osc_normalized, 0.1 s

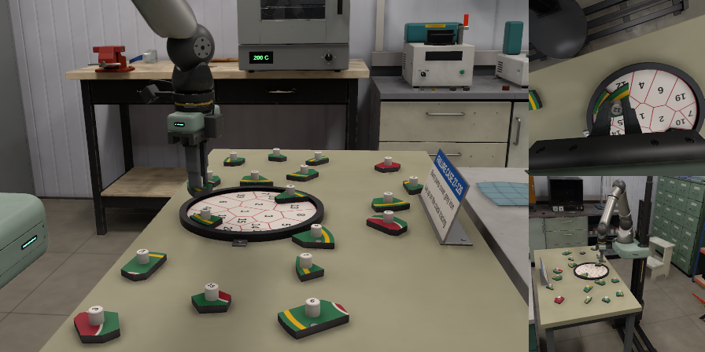R 343 320 78, 0 1 -100, 19 98 1, 16. Base. Camera 585 -591 354, -13 95 -28, 99 13 -2

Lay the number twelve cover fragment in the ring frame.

[-0.015, 0.024, -0.033, 0.000, 0.001, -0.093, 1.00, 0.000, 0.000, 0.000]
